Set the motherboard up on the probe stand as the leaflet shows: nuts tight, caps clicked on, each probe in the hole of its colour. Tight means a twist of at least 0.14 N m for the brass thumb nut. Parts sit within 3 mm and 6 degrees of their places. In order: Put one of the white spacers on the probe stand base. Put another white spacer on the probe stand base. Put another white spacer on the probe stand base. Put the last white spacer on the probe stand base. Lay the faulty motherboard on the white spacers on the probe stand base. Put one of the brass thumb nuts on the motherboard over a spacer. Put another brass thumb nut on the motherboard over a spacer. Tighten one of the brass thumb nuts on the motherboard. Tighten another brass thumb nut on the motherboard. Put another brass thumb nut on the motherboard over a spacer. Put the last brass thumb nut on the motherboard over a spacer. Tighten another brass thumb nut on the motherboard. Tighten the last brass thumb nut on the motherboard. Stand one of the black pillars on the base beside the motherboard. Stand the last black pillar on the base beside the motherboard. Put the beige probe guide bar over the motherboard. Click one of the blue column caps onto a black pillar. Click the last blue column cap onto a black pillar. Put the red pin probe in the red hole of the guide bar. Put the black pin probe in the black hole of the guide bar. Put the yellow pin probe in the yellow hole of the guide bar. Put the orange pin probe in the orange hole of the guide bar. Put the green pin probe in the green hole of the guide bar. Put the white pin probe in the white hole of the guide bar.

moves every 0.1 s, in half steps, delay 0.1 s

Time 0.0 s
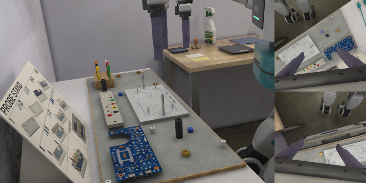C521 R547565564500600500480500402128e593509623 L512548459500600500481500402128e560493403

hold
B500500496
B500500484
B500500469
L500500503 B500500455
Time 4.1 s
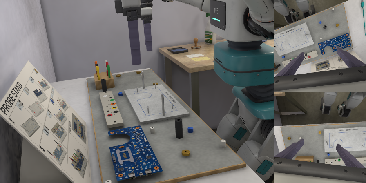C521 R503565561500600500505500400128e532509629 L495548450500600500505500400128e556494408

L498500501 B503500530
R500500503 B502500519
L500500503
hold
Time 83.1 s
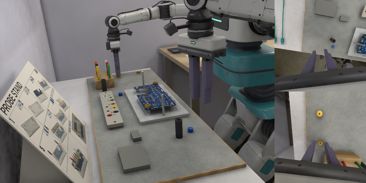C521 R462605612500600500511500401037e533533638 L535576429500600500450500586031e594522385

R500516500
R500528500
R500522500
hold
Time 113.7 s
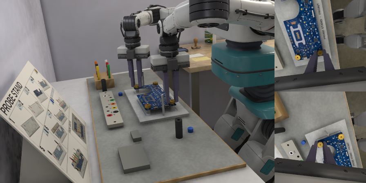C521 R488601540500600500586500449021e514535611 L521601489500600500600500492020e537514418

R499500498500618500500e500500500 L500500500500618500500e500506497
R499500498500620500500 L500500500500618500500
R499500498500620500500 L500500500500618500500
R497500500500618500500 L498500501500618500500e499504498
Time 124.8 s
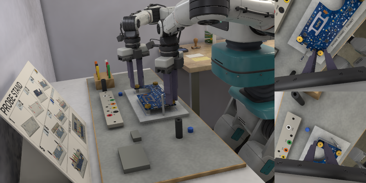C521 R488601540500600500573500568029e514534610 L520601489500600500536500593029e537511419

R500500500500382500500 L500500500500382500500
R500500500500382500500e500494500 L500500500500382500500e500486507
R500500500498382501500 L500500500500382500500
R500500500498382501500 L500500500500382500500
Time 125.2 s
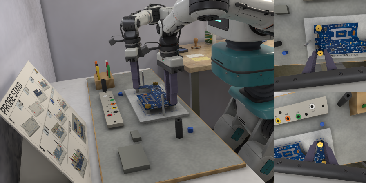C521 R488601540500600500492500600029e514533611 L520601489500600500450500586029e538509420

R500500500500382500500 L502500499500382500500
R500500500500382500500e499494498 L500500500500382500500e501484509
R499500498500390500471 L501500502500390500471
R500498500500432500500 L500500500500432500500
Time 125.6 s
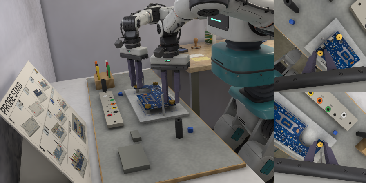C521 R488601540500600500419500558029e514533610 L521601489500600500401500517029e538506421

R500500500500476500500 L500500500500476500500
hold
R500500500500508500500 L500500500500510500500
R500500500500550500500 L500500500500550500500
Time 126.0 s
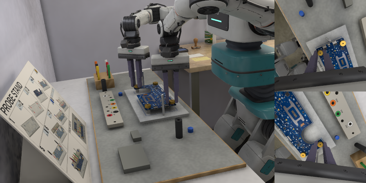C521 R488601540500600500414500551021e514533610 L521601489500600500400500509020e538506421

R500500500500594500500 L500500500500594500500
R500500500500614500500e500498500 L500500500500614500500e498510497
R500500500500618500500 L500500500500618500500
R500500500500618500500 L500500500500618500500
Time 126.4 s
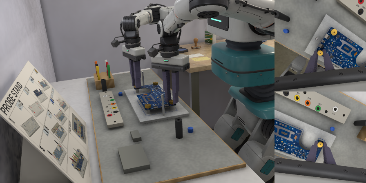C521 R488601540500600500476500597021e514533611 L521601489500600500436500577020e538508420

R500500500500618500500e500502500 L500500500500618500500
R500500500500618500500 L500500500500618500500
R500500500500618500500 L500500500500618500500
R500500500500618500500e500498500 L498498501500618500500e500506500
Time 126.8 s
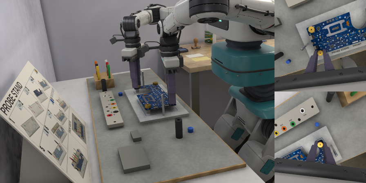C521 R488601540500600500560500580021e514534611 L521601489500600500520500598020e537511419

R500500500500618500500 L498498501500618500500
R500500500500618500500 L498498501500618500500
R499500498500618500500 L500498500500618500500e499506498
R499500498500618500500 L500498500501618502500
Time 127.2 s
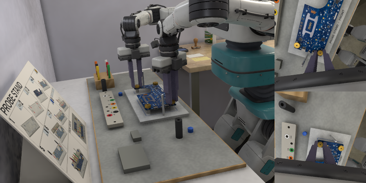C521 R488601540500600500600500503021e514534611 L521601489500600500589500546020e537513419

R499500498500618500500e500500500 L498498501501618502500
R499500498500618500500 L498498501500620500500
R499500498500618500500 L500498500500620500500e500502500
R499500498500618500500 L500498500500618500500
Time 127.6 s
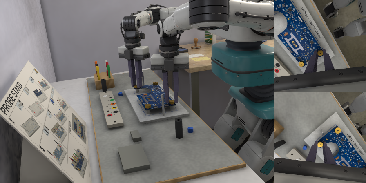C521 R488601540500600500565500424021e514535610 L521601489500600500591500459020e537515418

R499500498500618500500e500500500 L500498500500618500500
R499500498500620500500 L500498500500620500500
R497500500500620500500 L498500501500620500500
R500500500500620500500e500500500 L498500501500620500500e498504501
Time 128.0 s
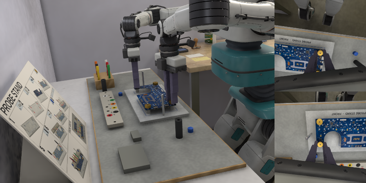C521 R488601540500600500482500402021e514536610 L521601489500600500526500404021e537517418

R500500500500620500500 L500500500500620500500
R500500500500620500500 L500500500500622500500
R500500500500620500500 L500500500500622500500
R500500500498620501500e501502502 L500500500500620500500e500502500
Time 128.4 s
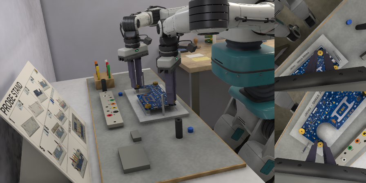C521 R488601540500600500412501453021e514537610 L520601489500600500441500419021e537518417

R499500498501612502500 L502500499500612500500
R500500500500572500500 L500500500500570500500
hold
L500500500
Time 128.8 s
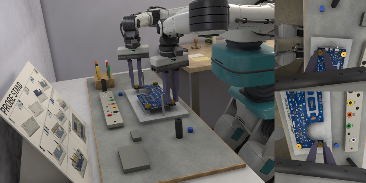C521 R488601540500600500400500504021e514537610 L521601489500600500408500460020e537519417

R498500501500502500500
hold
R498500501500500500512 L500500500498502501511
hold
hold
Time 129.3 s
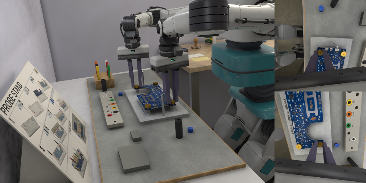C521 R488601540500600499400500504020e514537611 L521601489500600500408500460020e537519418

hold
hold
hold
R502500499
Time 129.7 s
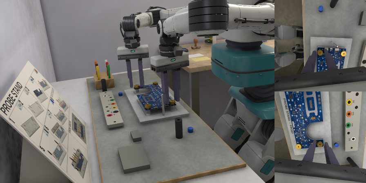C521 R488601540500600500400500504033e514537611 L521601489500600500408500461031e537519418

hold
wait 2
R500472500 L500476500
R492448503500496500508 L500450497500498500500
R456450522500480500500 L501426487500490500500
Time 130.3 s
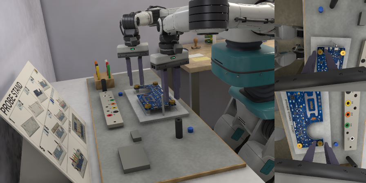C521 R487595540500600499400500503033e514535610 L521596489500600500408500460031e538516417

R419468542500460500500 L500416470500478500508e533458474
R397484553500448500500 L499440437500450500500e554468448
R390494556501444502500 L501474406502424499500e573492430
R388500554501446502500 L502494387502414499500
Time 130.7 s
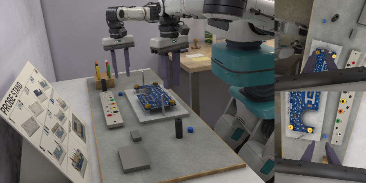C521 R467591551501600499405500468041e514532609 L520583476499600500428500430033e549510406

R396504551501450502500 L501498386499412498500
R422510539501462502500 L500500388499410498500
R452516525501476502500 L500506391499414498500
R478512511501488504500 L501526410497430500500e561518468
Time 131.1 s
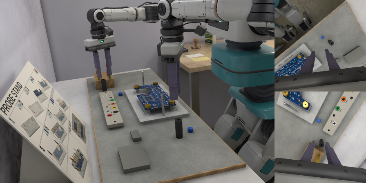C521 R450593560502600500418501442041e511532602 L520583451500600501487501401039e568516392

R492506503 L501544437497450500500
R498502501501500502500 L500546466498474501500
L499540486498490501500
L500524497
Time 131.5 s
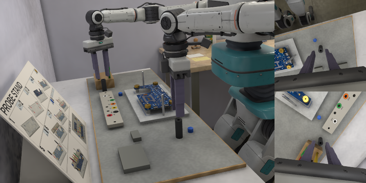C521 R449593560500600500419500441041e511532602 L520592442500600500512500401039e574520389

hold
hold
hold
R500518500 L500518500
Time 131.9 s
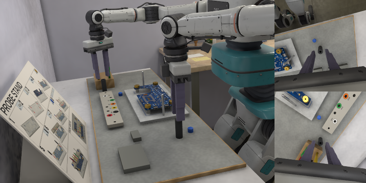C521 R449593560500600500419500441041e511532602 L520593442500600500512500401039e573520389

R500536500e502512503 L500536500
R500540500e501514502 L500540500
R499532498e503512500 L500534500
R499520498 L500520500
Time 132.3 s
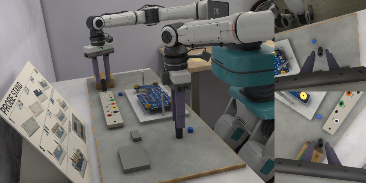C521 R449601560500600500419500441041e511535602 L520601442500600500512500401039e572522389

hold
hold
hold
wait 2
R500500500500500500460 L500500500500500500460
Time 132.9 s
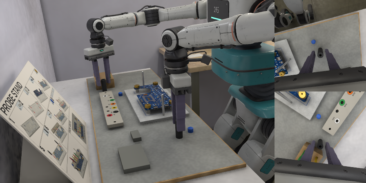C521 R449602560500600500419500441041e511535602 L521602442500600500511500401039e572521389

hold
hold
hold
hold
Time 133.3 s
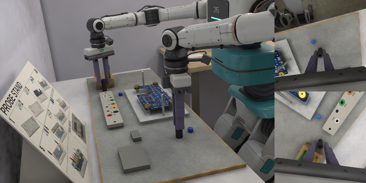C521 R449602560500600500419500441021e512535602 L521602442500600500512500401019e572521389

hold
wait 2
R507476500 L498472504
R518450497 L495442511
R544440493 L492426533
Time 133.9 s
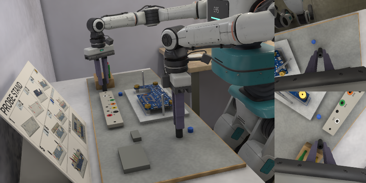C521 R450598559500600500419500441020e512533604 L520598443499600500512500401019e572520390

R572448487 L485426558
R588456485 L479438580e433454541
R595460485 L475454592
R597462484 L475462598
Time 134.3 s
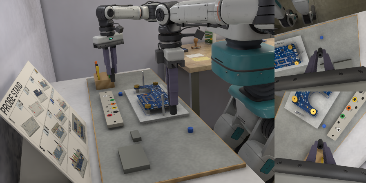C521 R466587557499600500419499441020e516530614 L517583457500600499512499401019e559511398

R594462483 L475466595
R594462483e513480525 L480478574
R591464483e510474517 L486490549
R572478487 L493498525503500500500
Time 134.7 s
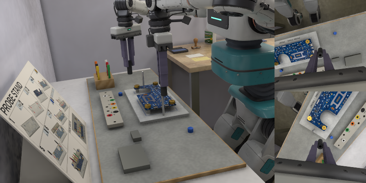C521 R486579553499600500419499441020e519526620 L512577475500600499512499401019e547506410

R549492492 L498500507
R524498495
hold
hold
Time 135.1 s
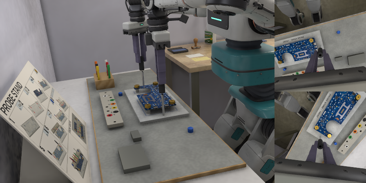C521 R495577551500600500419500441020e519526621 L512577477500600500512500401019e546506410

hold
R500508500 L500508500
R502518499 L500518500e498500501
R500530500 L500530500
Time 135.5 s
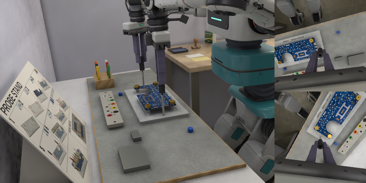C521 R495578551500600500419500441020e519527621 L511578477500600500512500401019e546507410

R500540500 L500538500
R499552498 L502552499
R500562500 L500562500
R500562500 L500562500
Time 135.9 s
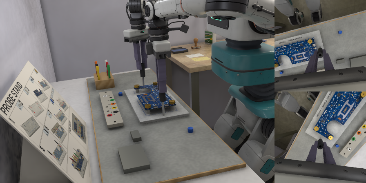C521 R495588551500600500419500441020e520532621 L512588477500600500511500401019e544511410

R500552500 L500554500
R500536500 L500538500
R500522500 L500522500
R500510500 L500510500
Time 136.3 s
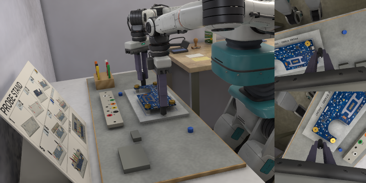C521 R495598551500600500419500441020e520536622 L512598477500600500512500401019e543516410

hold
hold
L500500500
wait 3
R500500500500500500520 L500500500500500500521
hold
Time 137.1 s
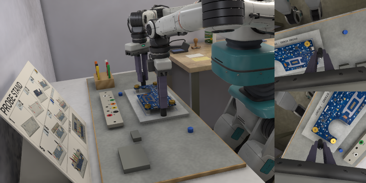C521 R495599551500600500419500441020e520536622 L512599477500600500511500401019e543516410

hold
hold
hold
hold
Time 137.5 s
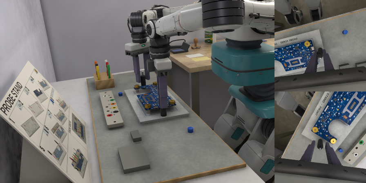C521 R495599551500600500419500441040e520536622 L512599477500600500511500401036e543516410

hold
hold
R500492500 L500492500
R500468500 L500470500
R497438502500496500500 L497444500500498500500
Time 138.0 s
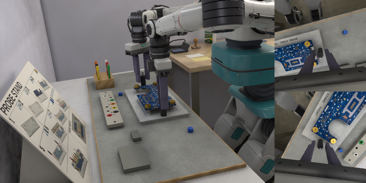C521 R495597551500600500419500441040e520535622 L512597477500600500511500401040e543515410

R488412511500488500500 L492420496500492500500
R470414527500470500494 L476416488500472500536
R439442552500440500500 L447440472500438500500e505470506
R417472570500418500500 L423470462499412498500e497478512
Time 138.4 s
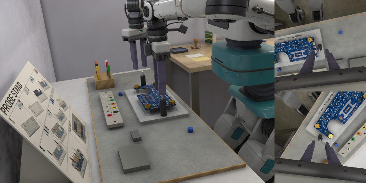C521 R491580555499600500431499427040e521528623 L508581475499600500527500404040e546508410

R410484578500412500500 L415484458499404498500
R411484575501412502500 L417486457500404500500
R413484574501412502500 L417486454501404502500
R422488566501420502500e497484492 L415488455500404503500
